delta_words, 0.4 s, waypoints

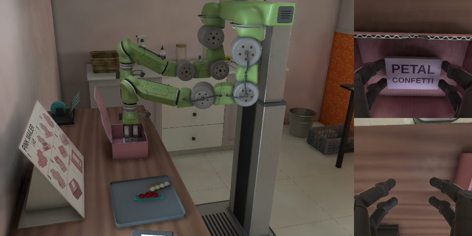R -245 525 1623, -3 100 -1, 25 0 -97, 55, tips 18 -36 146, 18 35 147, -18 36 146, -18 -35 147. L -198 641 1366, -3 100 -1, 20 0 -98, 88, tips 18 53 146, 18 -52 146, -18 -52 147, -18 52 147. Base. Camera 1475, 1 36 93, 100 -2 0

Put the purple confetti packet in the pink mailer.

R right 0 tipaway 0 open 1t500500500i500500500m500500500r500500500 L down 14 tipaway 0 close 14i500500500m500500500r500500500 B500500500
